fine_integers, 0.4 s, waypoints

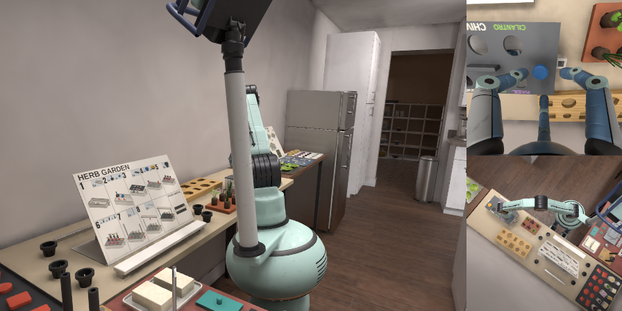R 329 -500 138, -2 -3 -100, 52 85 -4, 58, tips 0 -37 146, 32 18 147, -32 18 146. Base. Camera -431 889 517, 49 -85 -19, -86 -51 3
32899,-50032,13806,-8455,-30151,586,5802,0,-3716,14612,3221,1827,14653,-3202,1822,14609,0,0,0

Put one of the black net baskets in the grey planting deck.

35517,-39352,22763,-7845,-30320,454,6036,0,-3798,14608,3334,1904,14642,-3330,1882,14600,0,-14,0
